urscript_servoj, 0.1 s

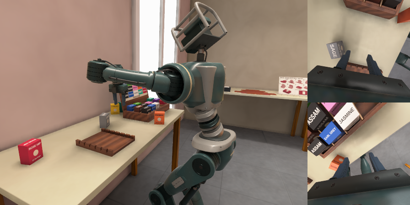R joints 114 51 -108 124 -77 84 80, 366 -189 164, 0 -1 -100, -19 -98 1, 60. L joints 103 48 -99 105 -80 82 -19, 460 183 162, 5 -12 -99, -97 -25 -2, 50. Torso joints 347. Base. Camera -369 848 405, 62 -75 -22, -77 -64 2
servoj([1.9977, 0.8969, -1.8796, 2.1611, -1.3367, 1.4628, 1.3973]) # right
rq_move(116) # right
servoj([1.8040, 0.8394, -1.7193, 1.8331, -1.3880, 1.4266, -0.3365]) # left
rq_move(139) # left
set_torso([0.347])
set_base([0.000, 0.000, 0.0000])

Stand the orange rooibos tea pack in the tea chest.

servoj([1.9778, 0.8038, -1.8440, 2.1769, -1.3277, 1.4455, 1.3490]) # right
servoj([1.8145, 0.9423, -1.7311, 1.8360, -1.4094, 1.5003, -0.4342]) # left
set_base([0.000, 0.000, -0.0003])
